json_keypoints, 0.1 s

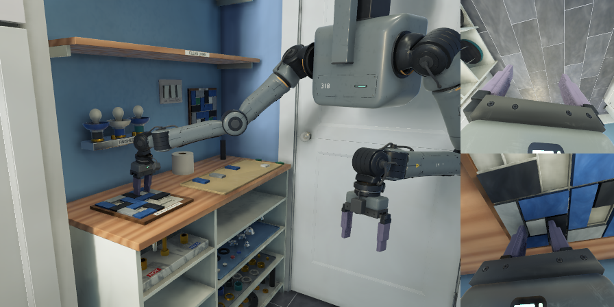R 560 -597 33, 6 -14 -99, 92 38 0, 46. L 268 218 55, 9 5 -99, 2 100 5, 94. Base. Camera 1032 674 465, -57 -79 -21, -81 59 0
{"right": {"points": [553.0, -580.5, 151.8, 530.1, -609.6, 33.1, 590.8, -584.6, 33.4]}, "left": {"points": [256.9, 212.7, 174.8, 268.6, 275.3, 58.2, 266.4, 161.5, 52.6]}, "base": [0.0, 0.0, 0.000]}

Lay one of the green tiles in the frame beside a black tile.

{"right": {"points": [552.3, -580.7, 160.3, 529.4, -609.8, 41.6, 590.1, -584.7, 41.9]}}
